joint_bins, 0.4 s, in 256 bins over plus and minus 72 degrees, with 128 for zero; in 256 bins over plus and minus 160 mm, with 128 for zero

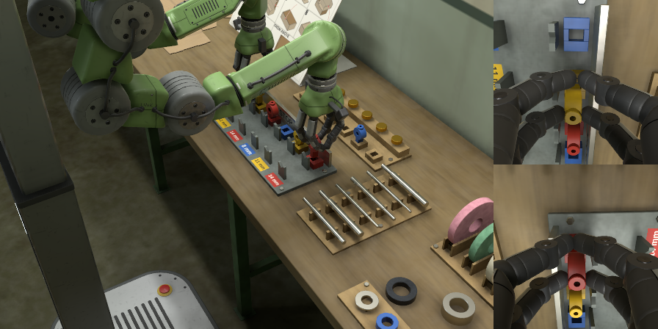R joints 2 -26 81 50 131 133 -52, 468 -215 91, -1 0 -100, -100 0 1, 0, tips 18 -8 146, 18 5 146, -18 15 146, -18 -14 146. L joints -17 -15 63 62 124 142 -39, 470 80 91, 0 0 -100, 100 0 0, 0, tips 18 9 144, 18 -7 144, -18 -16 146, -18 12 147. Torso joints 782. Base. Camera -182 -1154 1001, 34 68 -65, 88 -48 -4

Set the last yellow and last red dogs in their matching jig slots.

128 128 128 128 128 128 128 0 128 128 128 128 128 128 128 128 128 128 128 128 128 128 128 128 128 128 128 0 128 111 119 128 152 113 128 151 114 128 105 113 128 128 128 128
